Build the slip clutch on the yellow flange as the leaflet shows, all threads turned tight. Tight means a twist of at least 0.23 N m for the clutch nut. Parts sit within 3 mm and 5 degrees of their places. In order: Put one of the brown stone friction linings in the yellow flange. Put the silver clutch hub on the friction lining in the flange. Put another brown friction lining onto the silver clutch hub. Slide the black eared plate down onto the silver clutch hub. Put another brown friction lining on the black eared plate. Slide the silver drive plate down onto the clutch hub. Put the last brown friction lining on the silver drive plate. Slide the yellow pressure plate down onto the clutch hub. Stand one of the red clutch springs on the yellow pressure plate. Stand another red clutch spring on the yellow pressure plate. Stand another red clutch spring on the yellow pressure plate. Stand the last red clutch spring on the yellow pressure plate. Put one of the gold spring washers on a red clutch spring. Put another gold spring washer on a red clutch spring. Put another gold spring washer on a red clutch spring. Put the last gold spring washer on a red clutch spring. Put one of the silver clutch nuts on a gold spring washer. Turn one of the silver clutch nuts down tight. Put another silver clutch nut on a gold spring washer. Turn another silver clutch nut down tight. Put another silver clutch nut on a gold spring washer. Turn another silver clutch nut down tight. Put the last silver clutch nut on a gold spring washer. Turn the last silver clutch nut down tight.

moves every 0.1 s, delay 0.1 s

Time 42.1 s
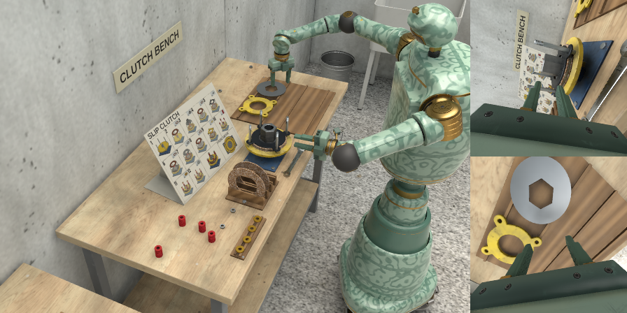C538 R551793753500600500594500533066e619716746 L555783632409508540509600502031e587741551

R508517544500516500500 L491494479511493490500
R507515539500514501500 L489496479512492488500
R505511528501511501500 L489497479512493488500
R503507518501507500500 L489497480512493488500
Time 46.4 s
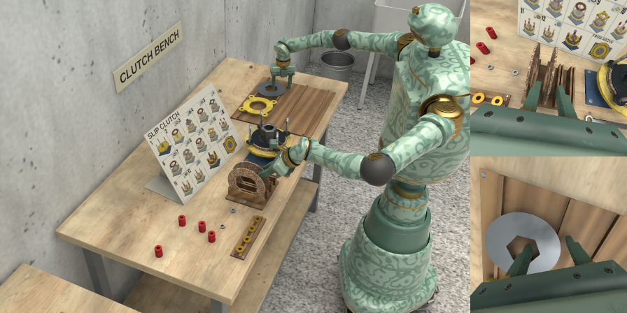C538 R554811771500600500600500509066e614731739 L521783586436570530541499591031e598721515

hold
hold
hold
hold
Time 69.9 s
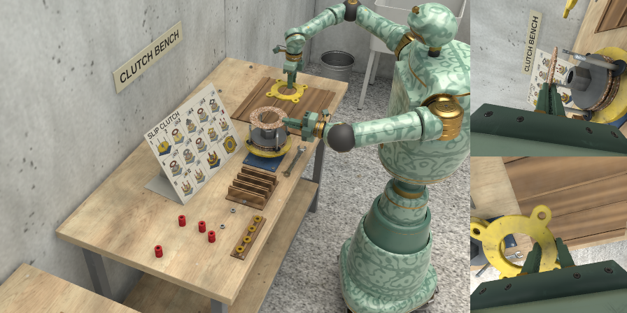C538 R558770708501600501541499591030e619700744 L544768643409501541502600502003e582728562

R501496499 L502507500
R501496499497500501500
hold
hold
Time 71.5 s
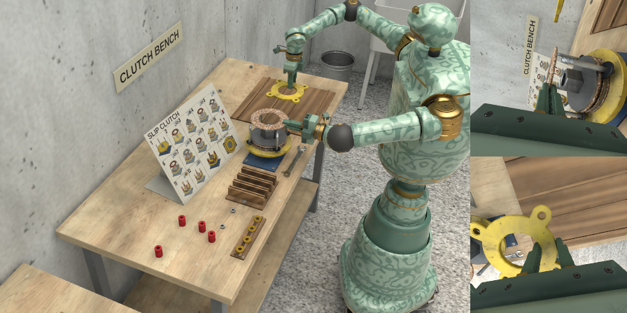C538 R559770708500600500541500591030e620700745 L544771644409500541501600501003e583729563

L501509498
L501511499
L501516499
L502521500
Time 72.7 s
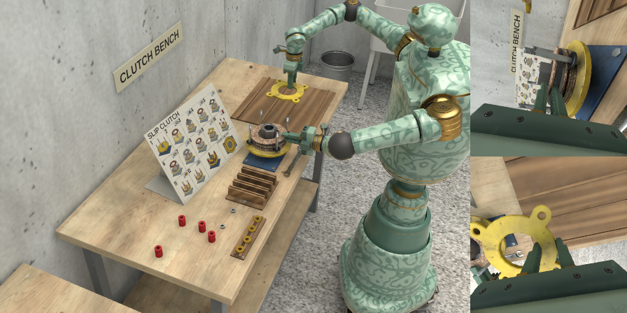C538 R559770708500600500541500591030e620701745 L544786643409508541508600497009e585738564

hold
L502499499
L507499498
R500496498 L511499496
R499496494 L513498495
R497496488 L512498496
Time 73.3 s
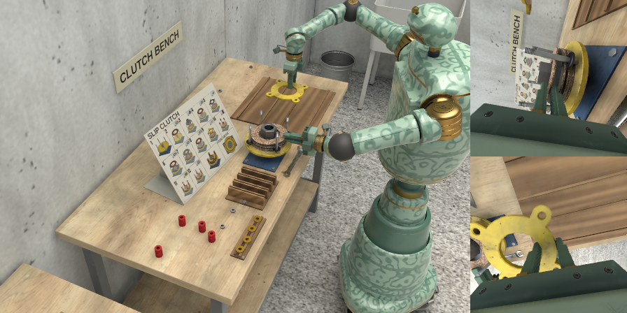C538 R558770707500600500541500591030e619701744 L547786642409509541508600497009e585739562

R492496478 L506499498
R487496468 L499501500
R482497460 L496501502
R481497456 L497500501
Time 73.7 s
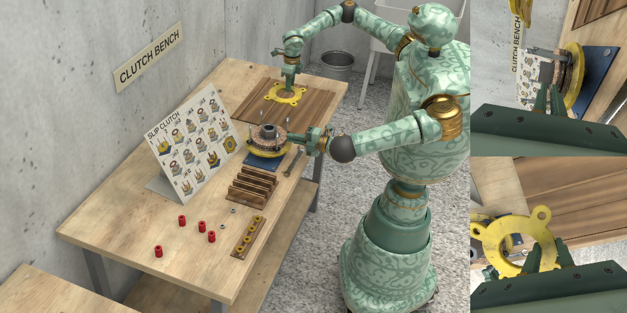C538 R554770697501600500541500591030e611701736 L548786642409508540508600497009e585739562

R480496453 L503496499500500501500
R480496452 L509492496501500502522
R480496452 L514486494502500504500
R480496454 L516480492502500505500
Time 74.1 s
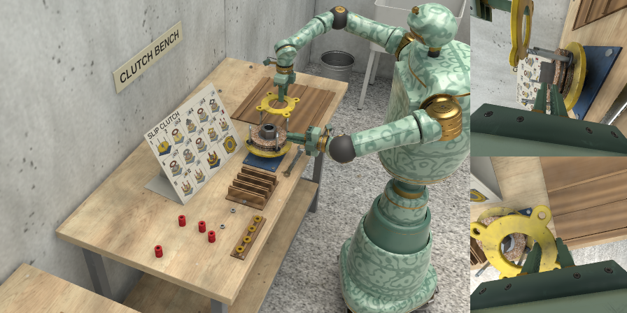C538 R545770678501600500541500591030e599701720 L550784641409506541506600498026e585740560

R483496460 L514481494502500505500
R486496468 L509486496502500504500
R491499480 L505492499
R496502490
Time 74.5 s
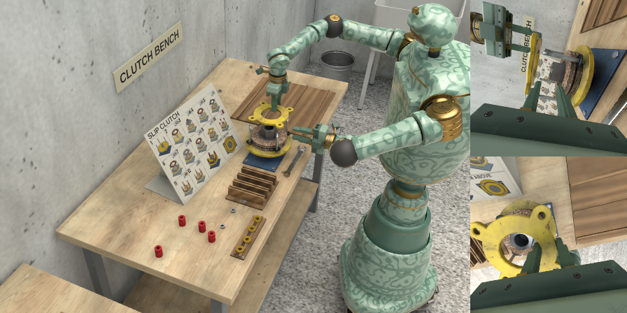C538 R538770662501600500541500591030e593703707 L554778639409500541500600501030e586740558

hold
hold
hold
hold
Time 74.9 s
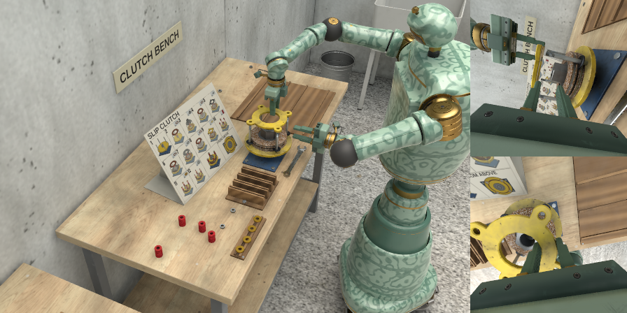C538 R538772661500600500541500591030e593704706 L554778639409500541500600501030e586740558

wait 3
R501499499
R501502499498501502500
R501503499
R501502500498500501500
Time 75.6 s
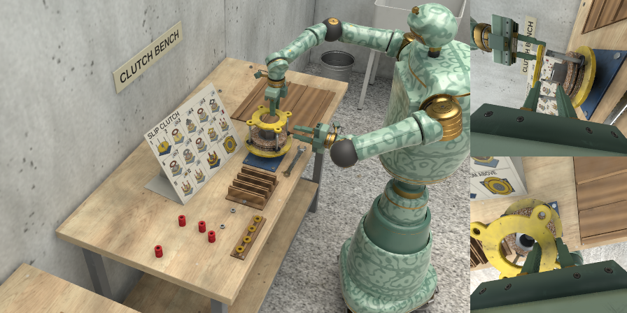C538 R537773661499600499542501591030e593705707 L554778639409500541500600501030e586740558

R501501499 L497499501
R501502499 L493500503
R500504499 L488500505
R500507500 L484500507
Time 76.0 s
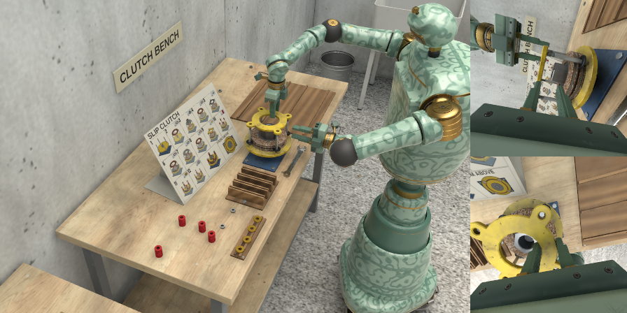C538 R538776661500600499542501591030e593706706 L552778640409500541500600501030e585739559

R501508500 L483499508
R501507499 L484498508
R501502499 L487499506
R501498499 L490499504
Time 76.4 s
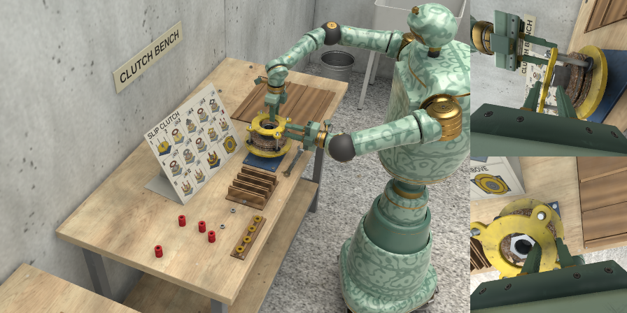C538 R537780661500600499542501591030e593709706 L545778643409499541500600501030e584737562

hold
L500499501
hold
L501499500500500500470
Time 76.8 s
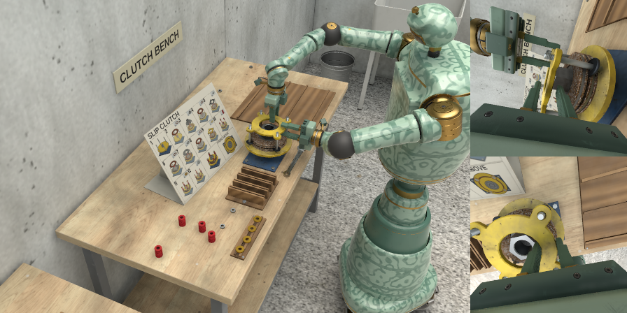C538 R538780661500600499542501591030e593709706 L542778644409500541500600501030e584736563

hold
hold
hold
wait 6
R501499499500500500513
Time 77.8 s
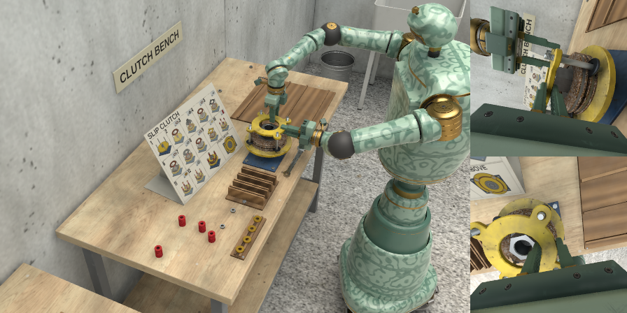C538 R537780661500600499542501591030e593709706 L542778644409500541500600501010e584736563

hold
R501498500
hold
hold
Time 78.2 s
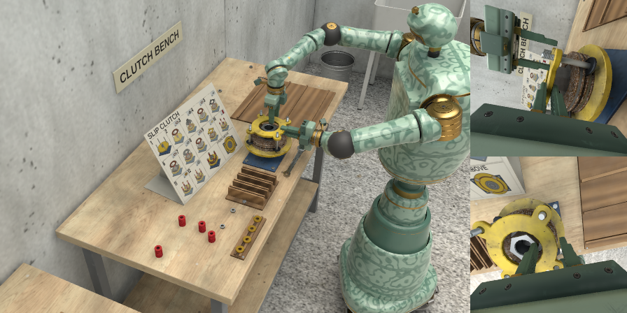C538 R537780661500600499542501591043e593709706 L542779644409503541503600500010e584736563

hold
R501497500
R502491500
R502481500 L501498500
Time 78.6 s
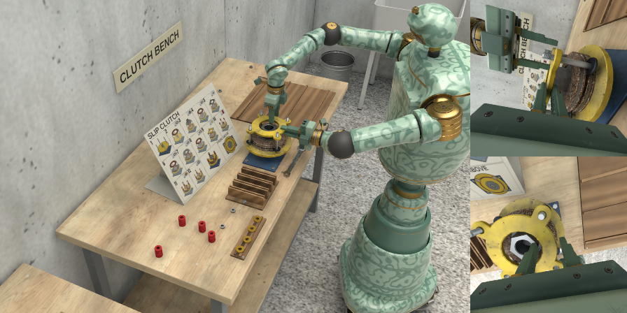C538 R537779661500600499542501591043e593708706 L542778644409502541502600500010e584736563

R502471500 L501502500e501503504
R506471504500503500500 L502507500
R511480512500508500500 L501509499500500502500
R518489522500513500500 L501508500500500500500
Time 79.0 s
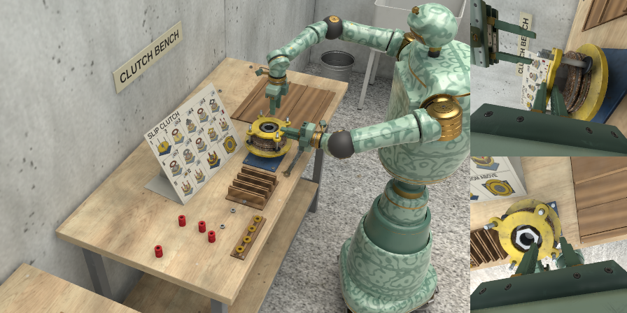C538 R539769663499600499547501588043e595702710 L542782644409502541502600500010e585737565

R525494530500518500500 L501506500500500500500
R531495536500523500500 L501503500500500501510
R535495541500526499500 L502500500500500502505
R536495544500527499500 L502499500501500501500
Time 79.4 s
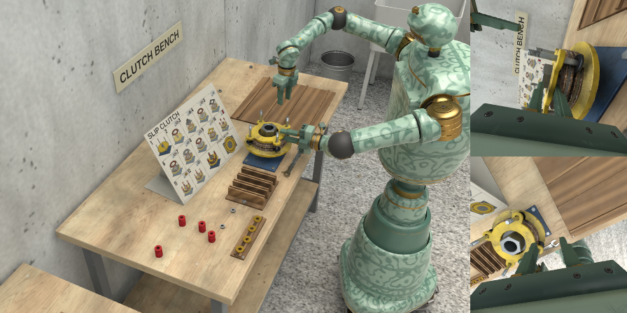C538 R551766678499600499571501570043e604699728 L542784644409504541504600499015e585738565

R536496545500527499500
R536496545500528499500 L504498498
R537496545500528499500 L509498496
R537496545501528499500 L516499493
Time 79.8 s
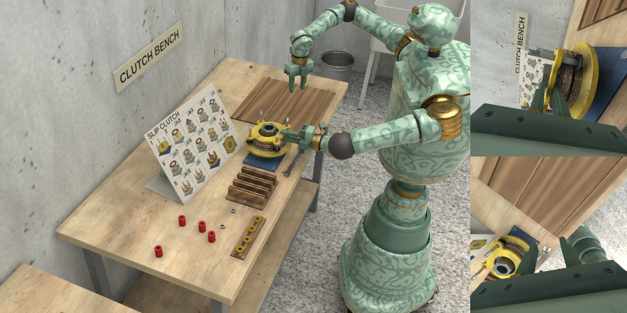C538 R566765697499600499593501536043e620700745 L544784644409504541504600499015e585739564

R537496544501527499500 L521498491
R536495543500527499500 L522497488500500500500
R535496543500527499500 L520498486499500498500
R531497538501523499500 L512495482498500495500
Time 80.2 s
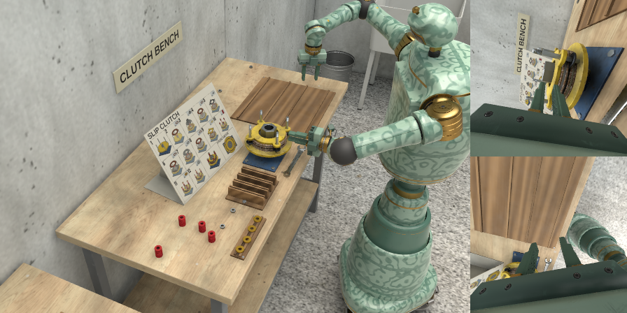C538 R581763715499600499600501497043e641704757 L552784639409505541505600499015e586741559

R526498532501519499500 L504491477496500491500e496479478
R519498524500515499500 L499487469494499487500e494463471
R512498515500510499500 L497484461492499483500
R507499508501505499500 L497483460492499480500
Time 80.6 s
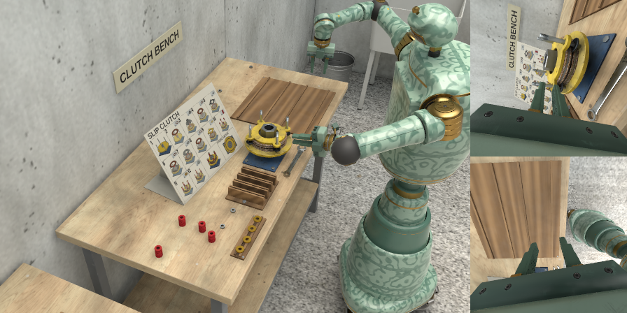C538 R589762726500600499597500475043e653707761 L553778627411524540522597491015e584726546

L497483464493496478500
L497485474495492475500
R500499500500500500500 L497488486497487472500
L498490494499482469500
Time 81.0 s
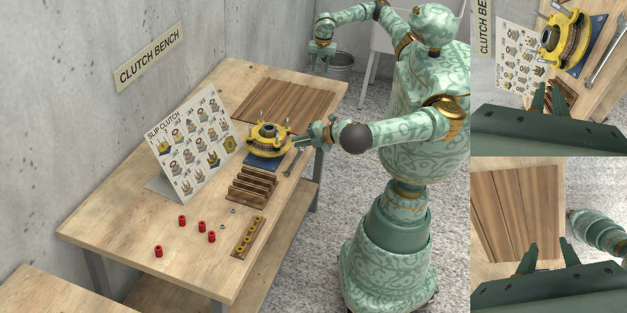C538 R590762726500600500597500474043e654708761 L552772615423556529556582488015e586706537

L499490498499479467500
L500488499499479466500
L501487500499479465500
L502487500500479466500
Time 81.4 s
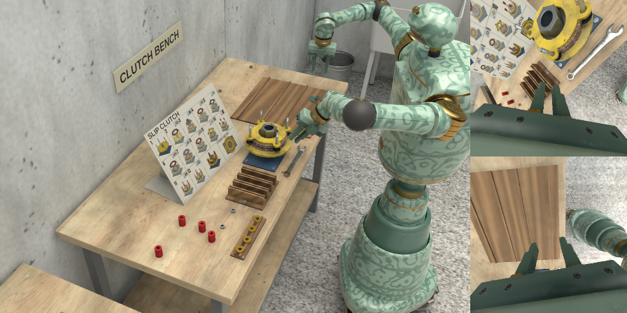C538 R590762726500600500596500474043e654707761 L552768615453588509588546509015e587691544

L503487501500480469500
L504489502500483473500
L503491502500487478500
L503493501500491484500e495510508
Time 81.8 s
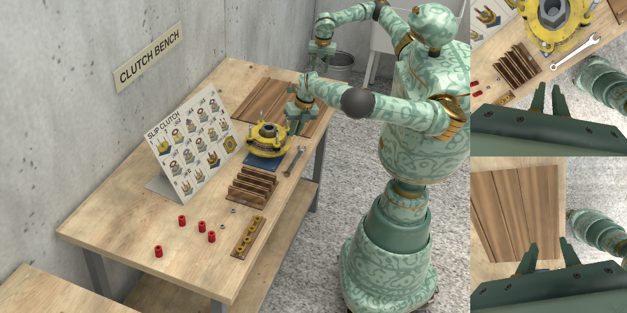C538 R590762726500600500597500474043e654707761 L552763616490599502594509532015e586688551

L503495500500494490500e495512504
R501500500 L502498499500497494500
hold
hold
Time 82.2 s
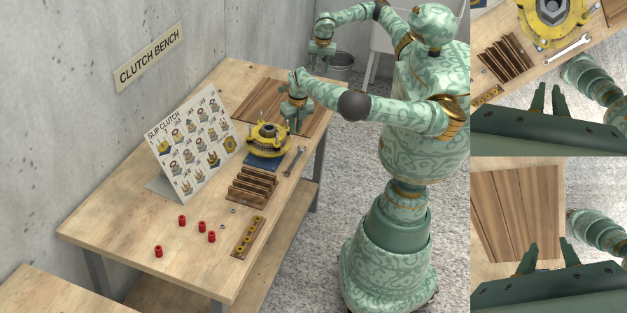C538 R590762726500600500596500474043e654707761 L553762616500600502593499536015e585692552

hold
hold
L500499500
hold
R500499501
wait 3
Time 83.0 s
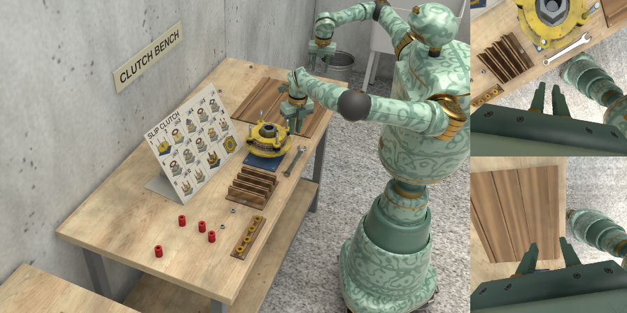C538 R590762727500600500597500474043e654707761 L553761616500600502593499536015e585692552

B501500499
B503502497
R500500500 B506503493
B510505489
B514506486
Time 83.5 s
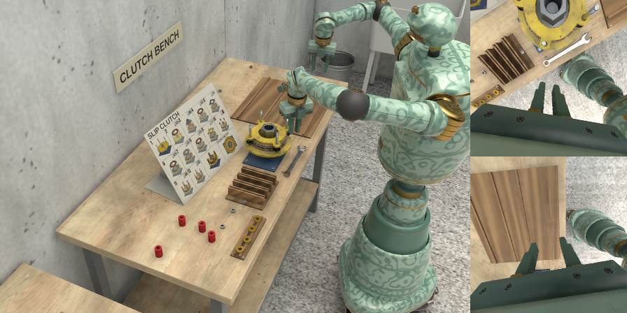C538 R590762727500600500596500472043e654707761 L551761617500600502594499535015e581692553

B517508483
B520509480
B522510477
B524511475
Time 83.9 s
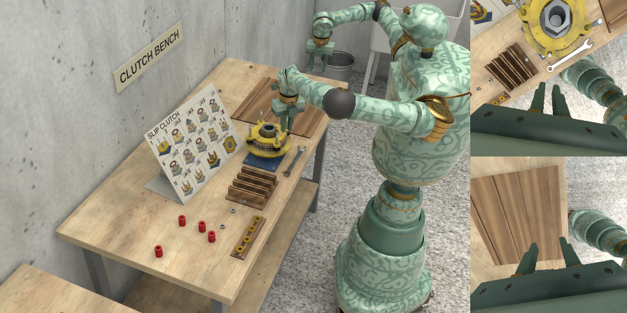C538 R587762729500600500595500467043e653707759 L543761621500600502595499530015e569692555

L500500500 B525512473
B527513471
B528513470
B529513471
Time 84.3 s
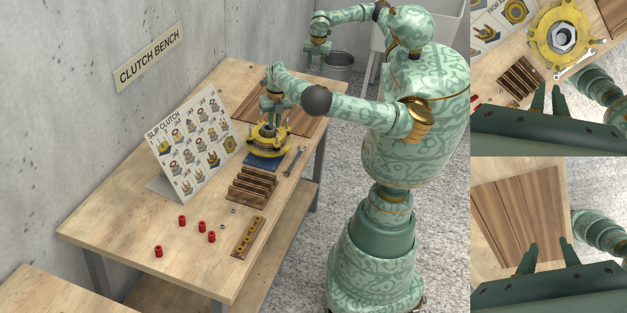C538 R585762731500600500592500460043e653707756 L532761628500600502598499522015e552692560

B529513471
B528513471
B527512471
B526512473
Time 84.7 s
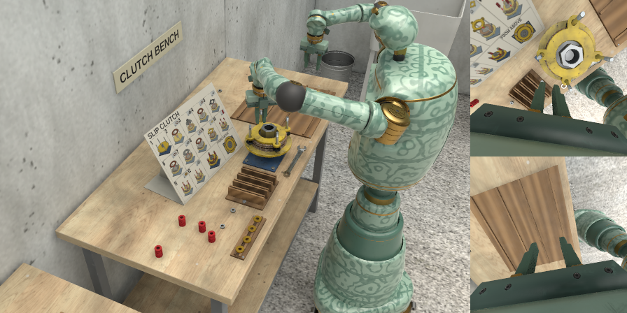C538 R582762734500600500588500452043e652707753 L520762636501600502599499514015e534692567

B525511474
B522510477
B519509480
B517508482
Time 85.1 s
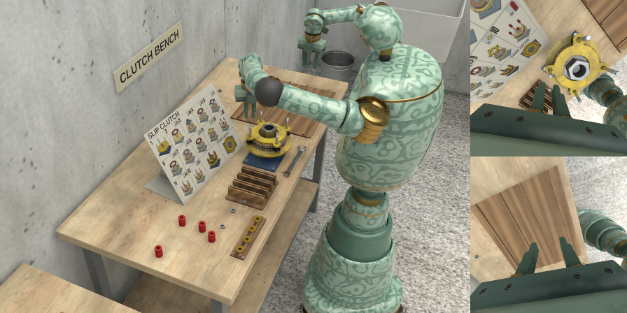C538 R579762737500600500584500446043e651707750 L511762643501600501600499506015e521692573

B514506485
B510505489
B507504493
hold
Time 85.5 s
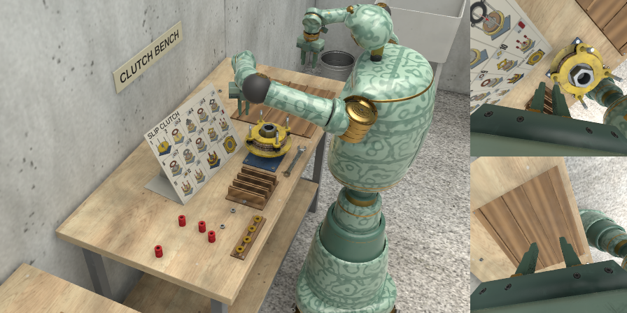C538 R579762739500600500582500442043e651707749 L506762648501600501600499502015e514692577

hold
hold
hold
hold
